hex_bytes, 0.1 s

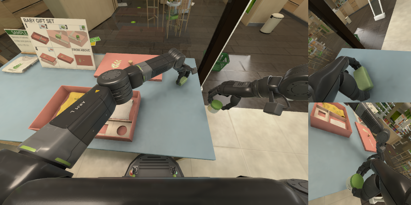R 274 378 237, 0 100 0, -72 0 69, 40, tips 15 18 125, 24 73 125, 6 74 126, -10 43 56, -22 41 51. L 183 487 495, 0 100 -1, -71 0 -70, 73, tips 15 -2 125, 24 -90 125, 6 -90 125, -10 -40 66, -21 -39 59. Base. Head 0 52. Camera 515, 0 84 54, 100 0 0

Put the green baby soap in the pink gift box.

800800800800800800BC08008008008008008008008008008008008008008008008008008008008008007368007E9800800828800800828800800800800800800800800800800800800
